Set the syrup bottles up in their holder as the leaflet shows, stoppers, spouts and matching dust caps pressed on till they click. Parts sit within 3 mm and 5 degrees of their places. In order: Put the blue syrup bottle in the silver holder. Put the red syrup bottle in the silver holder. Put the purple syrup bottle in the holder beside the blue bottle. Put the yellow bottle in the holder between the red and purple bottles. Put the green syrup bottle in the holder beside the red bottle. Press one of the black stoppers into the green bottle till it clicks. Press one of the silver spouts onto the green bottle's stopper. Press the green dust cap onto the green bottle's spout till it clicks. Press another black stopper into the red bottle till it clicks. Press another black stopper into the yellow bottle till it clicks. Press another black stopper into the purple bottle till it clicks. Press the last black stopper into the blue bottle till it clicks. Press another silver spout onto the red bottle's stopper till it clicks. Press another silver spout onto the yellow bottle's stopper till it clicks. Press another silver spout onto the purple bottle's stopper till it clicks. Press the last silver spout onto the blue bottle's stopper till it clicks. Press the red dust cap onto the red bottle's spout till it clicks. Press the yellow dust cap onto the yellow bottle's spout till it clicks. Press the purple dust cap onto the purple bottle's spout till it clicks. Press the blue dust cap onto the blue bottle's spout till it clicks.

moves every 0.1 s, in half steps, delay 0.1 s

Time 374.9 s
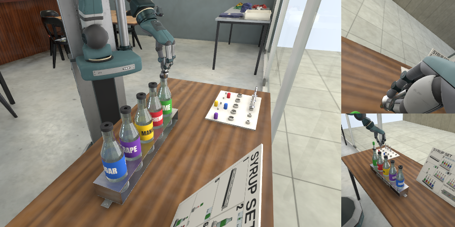C532 R489560414501600500563499422000t516539624i524554625m506554625e417474496

R456512482500508503500
hold
R492502494500502500500
hold
hold
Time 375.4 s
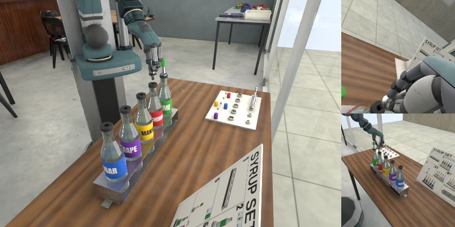C532 R482561411500600500558500419000t515539624i524554625m506555625e414473498

R497504498
R496510495
R498516496
R498518499500500500500
R499518502
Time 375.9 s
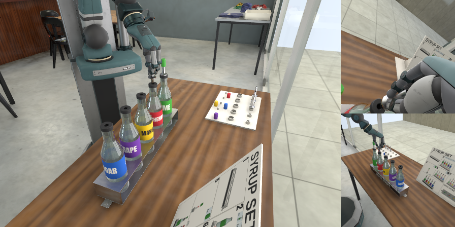C532 R481563410500600500558500419000t515539624i524554625m506555625e415474497

R499518502
R500514503
hold
hold
R498500499
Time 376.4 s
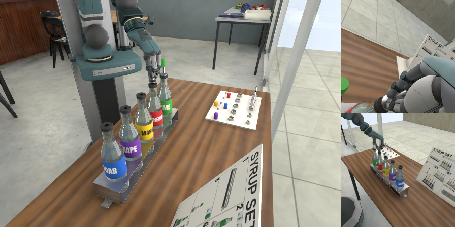C532 R481566411500600500558500419000t515539624i524554625m506555625e415474496

hold
hold
R499508502
R499516504
R499524504
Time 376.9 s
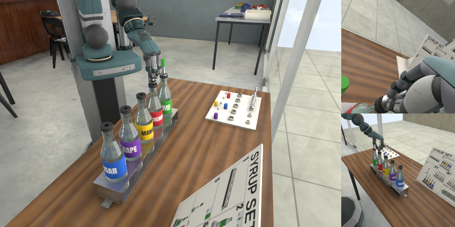C532 R481567411500600500558500419000t515539624i524554625m506555625e416474496

R499528502
R499532502
R500534500
R499532502t502510497
hold
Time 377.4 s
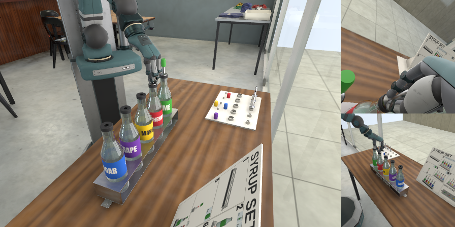C532 R481570411501600498558498419000t514538624i524553624m505553624e417474495

hold
R499522502t501508497i499498499m500497499
R499514502t500503499i500499500m500499500
R499506502t500499500i500501500m500501500
R499494502t500497500i500503500m500503500
R499468502t500495500i500505500m500506500
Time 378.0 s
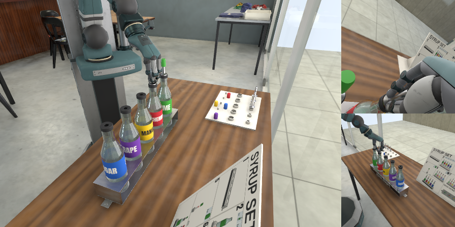C532 R481570411500600500558500419002t515537624i524554625m505554624e416474495

R501438498t500491500i501510500m500511501
R512412501500498500500t500493500i500510501m501510501
R529408501500494500500i499506501m501506501
R562444504500488500500
R592490506500484500500t501500500
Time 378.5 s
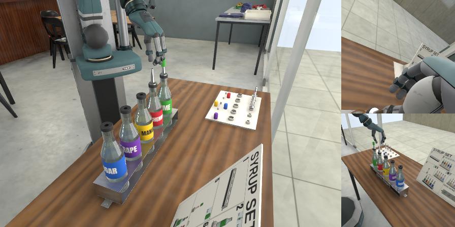C532 R485552411500600499561500420022t514529624i524565625m506565625e413473499

R612528511500480500500
R611544518500480500500
R606550529500482500500
R604552535501482498500
R603552542500482497500
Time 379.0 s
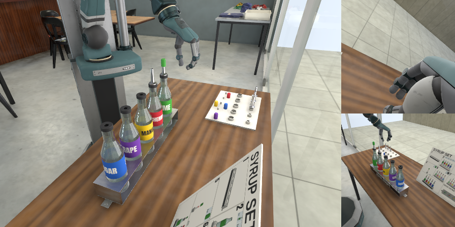C532 R511560415499600500573501432022t515529624i524565625m506565625e426477490

R601552545500482497500
R600552549498482499500
R599554551500482500500
R597554554500482500500
R596552556500484497500
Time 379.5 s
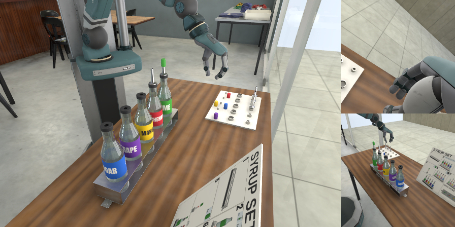C532 R536573426499600500583501445022t515529624i524565625m506565625e442484484

R596552556500484497500
R596552556500484497500
R596552556498484499500
R594552555500486500500
R592554554501486498500
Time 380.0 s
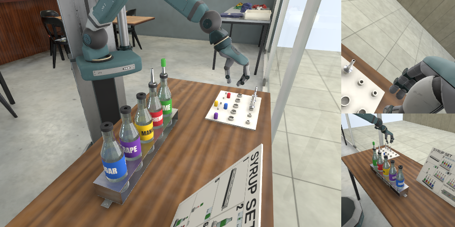C532 R561586440499600500590501457022t515529624i524565625m506565625e459496483

R592554554500486497500
R592556554500488497500
R589556551500488497500
R572552541500490497500
R550542530
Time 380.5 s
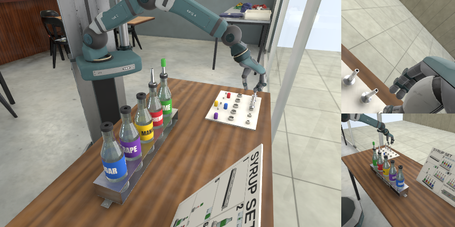C532 R584600452499600500595501468022t515529624i524565625m506565625e475515485

R525524516501498498500
R510510507
hold
hold
R498518499
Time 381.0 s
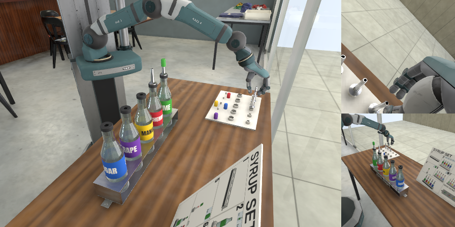C532 R588604455500600500595500469022t515529624i524565625m506565625e480523486

R498538499t500504499i500498499m500498499
R500552500t499500500i500499500m500501500
R500554500t500504499i500498499m500498499
R500544500t501508498i500496499m500496499
R498532499t501513496i499494498m500494498
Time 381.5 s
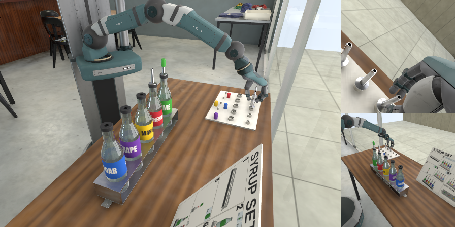C532 R588615455500600500595500469018t515531624i524563625m506564624e482527485

R500516500t501510497
Rt499493502i500503501m500503501
Rt499489504i501505502m500504502
Rt499488503i501506502m500505502
Rt500495501i501502501m500502501
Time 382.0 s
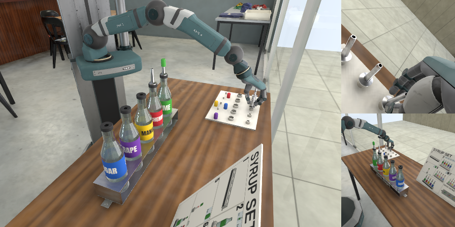C532 R588618455500600500595500469016t515532624i523563625m506563625e483529485

Rt500499500
Rm500499500
hold
Rt500505500i500494500m500495500
hold
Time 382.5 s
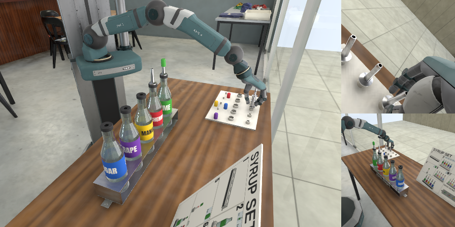C532 R588618455500600500595500469020t515529624i524564626m506564625e483529485

Rt500505500i500494500m500495500
Rt500505500i499493500m500495500
Rt500504500i500494500m500495500
Rt500504500i500493499m500495500
Rt500500499m500495500
